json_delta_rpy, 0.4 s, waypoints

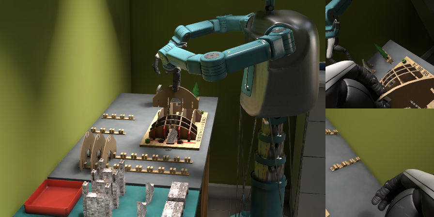R 501 -358 194, 0 0 -100, 100 1 0, 26, tips 15 27 124, 24 67 126, 7 67 126. L 451 -1 204, -1 -7 -100, 19 98 -7, 0, tips 15 -40 124, 24 -55 125, 7 -55 126. Base. Camera 563 2150 817, -2 -95 -31, -100 3 0

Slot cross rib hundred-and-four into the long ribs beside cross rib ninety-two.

{"right": {"position": {"x": 0.0, "y": -0.2, "z": 0.0}, "thumb": {"thumb_x": 0.1, "thumb_y": -0.3, "thumb_z": 0.0}, "index": {"index_x": 0.0, "index_y": 0.1, "index_z": 0.0}, "middle": {"middle_x": 0.0, "middle_y": -0.1, "middle_z": 0.0}}, "left": {"position": {"x": -0.1, "y": 1.8, "z": -6.3}, "rotation": {"roll": 0.0, "pitch": 0.0, "yaw": -0.5}, "thumb": {"thumb_x": 1.9, "thumb_y": -11.1, "thumb_z": -3.1}, "index": {"index_x": -1.1, "index_y": 5.0, "index_z": -1.8}, "middle": {"middle_x": -1.0, "middle_y": 5.4, "middle_z": -2.6}}, "base": {"forward": 0.7, "left": 0.1, "turn_left": 0.0}}
